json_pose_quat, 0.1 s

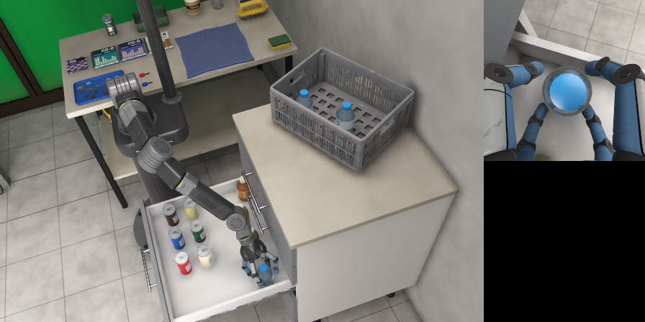R 702 297 79, 55 18 -81, -34 -84 -42, 78, tips 0 -47 147, 47 0 147, 0 47 147, -47 0 147. Camera 1464 132 1691, -63 12 -77, 30 95 -10
{"arm": {"position": [0.702, 0.297, 0.079], "rotation": [0.162, -0.925, 0.228, -0.258], "gripper": 0.078, "thumb": [0.000, -0.047, 0.147], "index": [0.047, 0.000, 0.147], "middle": [0.000, 0.047, 0.147], "ring": [-0.047, 0.000, 0.147]}}

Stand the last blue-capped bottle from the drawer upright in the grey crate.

{"arm": {"position": [0.702, 0.298, 0.077], "rotation": [0.158, -0.929, 0.217, -0.254], "gripper": 0.069, "thumb": [0.000, -0.042, 0.147], "index": [0.042, 0.000, 0.147], "middle": [0.000, 0.042, 0.147], "ring": [-0.041, 0.000, 0.147]}}
